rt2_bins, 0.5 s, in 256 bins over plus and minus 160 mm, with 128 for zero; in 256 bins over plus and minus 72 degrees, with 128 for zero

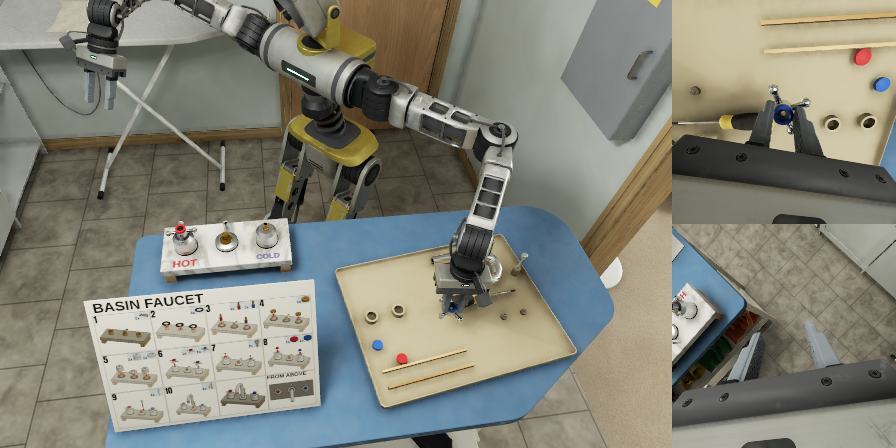R 498 -318 297, 46 12 -88, 24 -97 0, 52. L 294 635 101, 8 7 -99, 63 -77 -1, 24. Base. Camera 922 748 1040, -52 -38 -76, -63 77 5

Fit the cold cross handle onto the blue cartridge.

0 128 128 128 128 128 128 135 156 39 145 128 128 116 222 128 128 128
